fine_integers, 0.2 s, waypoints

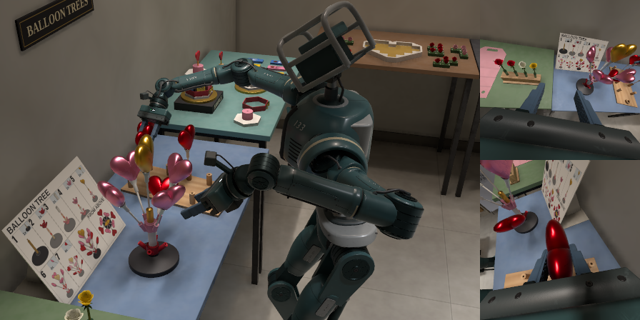R 622 -331 243, 31 67 -67, 91 -42 0, 37. L 401 426 482, 72 -32 -62, -40 -91 0, 57. Base. Camera 323 1467 1217, -2 -86 -51, -100 2 1
62211,-33052,24306,-21360,-13630,-9462,3733,40082,42605,48243,26187,-5526,12657,5743,0,0,0

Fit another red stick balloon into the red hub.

63045,-32985,27623,-21937,-13436,-9584,3554,40079,42599,48250,26188,-5527,12659,5743,0,-1,0
